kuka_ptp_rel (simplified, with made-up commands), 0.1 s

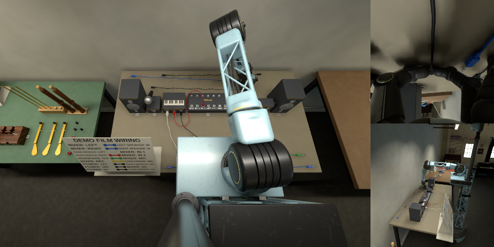R joints -7 84 -29 87 -8 8 17, 707 -306 9, 6 -50 -86, 99 -6 10, 5, tips 0 -17 156, 30 118 162, 0 11 160, -30 112 167. Torso joints 788. Base. Head 0 69. Camera -3 203 1113, 36 0 -93, 0 -100 0

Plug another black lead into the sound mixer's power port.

PTP_REL {A1 0.29, A2 -1.29, A3 0.32, A4 0.95, A5 0.04, A6 -0.17, A7 -0.14}
GRIP(0.0)
SET_index({index_x 0.0, index_y -2.4, index_z 1.8})
SET_ring({ring_x 0.0, ring_y -2.5, ring_z 1.9})
